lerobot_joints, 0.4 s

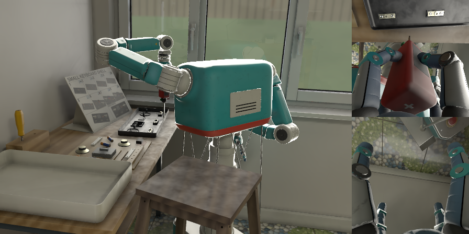R joints -31 6 -16 133 0 -98 0, 152 -253 553, -2 2 -100, 99 13 -2, 126, tips 0 -73 123, 72 0 123, 0 72 123, -72 0 123. L joints 101 54 -61 130 -67 93 99, 304 125 958, 0 -2 -100, 100 -3 0, 35, tips 0 23 122, 25 0 122, 0 -25 122, -23 0 122. Torso joints 312. Base. Camera -1031 1072 1291, 76 -58 -29, -60 -80 3
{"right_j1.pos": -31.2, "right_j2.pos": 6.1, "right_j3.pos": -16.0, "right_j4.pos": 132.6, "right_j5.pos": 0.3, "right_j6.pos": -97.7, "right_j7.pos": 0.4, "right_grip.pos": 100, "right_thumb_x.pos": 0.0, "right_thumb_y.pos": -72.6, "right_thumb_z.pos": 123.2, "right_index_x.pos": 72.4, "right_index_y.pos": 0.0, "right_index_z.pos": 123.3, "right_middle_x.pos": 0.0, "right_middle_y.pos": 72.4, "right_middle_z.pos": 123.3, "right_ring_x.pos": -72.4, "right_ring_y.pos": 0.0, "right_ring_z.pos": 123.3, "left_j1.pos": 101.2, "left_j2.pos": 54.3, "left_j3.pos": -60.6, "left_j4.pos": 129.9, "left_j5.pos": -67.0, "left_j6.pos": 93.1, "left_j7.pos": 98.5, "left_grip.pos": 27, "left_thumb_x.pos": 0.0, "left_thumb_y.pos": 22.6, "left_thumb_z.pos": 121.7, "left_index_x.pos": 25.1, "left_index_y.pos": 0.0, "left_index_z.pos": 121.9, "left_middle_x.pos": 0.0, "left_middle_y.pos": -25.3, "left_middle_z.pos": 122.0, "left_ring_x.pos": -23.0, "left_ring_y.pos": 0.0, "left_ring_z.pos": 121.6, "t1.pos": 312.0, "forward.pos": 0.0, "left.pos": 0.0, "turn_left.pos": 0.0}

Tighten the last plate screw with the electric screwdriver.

{"right_j1.pos": -31.2, "right_j2.pos": 6.1, "right_j3.pos": -16.0, "right_j4.pos": 132.5, "right_j5.pos": 0.3, "right_j6.pos": -97.7, "right_j7.pos": 0.4, "right_grip.pos": 100, "right_thumb_x.pos": 0.0, "right_thumb_y.pos": -72.5, "right_thumb_z.pos": 123.2, "right_index_x.pos": 72.4, "right_index_y.pos": 0.0, "right_index_z.pos": 123.3, "right_middle_x.pos": 0.0, "right_middle_y.pos": 72.3, "right_middle_z.pos": 123.3, "right_ring_x.pos": -72.3, "right_ring_y.pos": 0.0, "right_ring_z.pos": 123.3, "left_j1.pos": 101.2, "left_j2.pos": 57.2, "left_j3.pos": -58.7, "left_j4.pos": 135.6, "left_j5.pos": -64.3, "left_j6.pos": 92.5, "left_j7.pos": 100.8, "left_grip.pos": 16, "left_thumb_x.pos": 0.0, "left_thumb_y.pos": -12.4, "left_thumb_z.pos": 95.3, "left_index_x.pos": -20.9, "left_index_y.pos": 0.0, "left_index_z.pos": 82.7, "left_middle_x.pos": -2.5, "left_middle_y.pos": 21.7, "left_middle_z.pos": 81.9, "left_ring_x.pos": 21.0, "left_ring_y.pos": 0.0, "left_ring_z.pos": 82.6, "t1.pos": 312.0, "forward.pos": -0.2, "left.pos": 0.0, "turn_left.pos": 0.0}
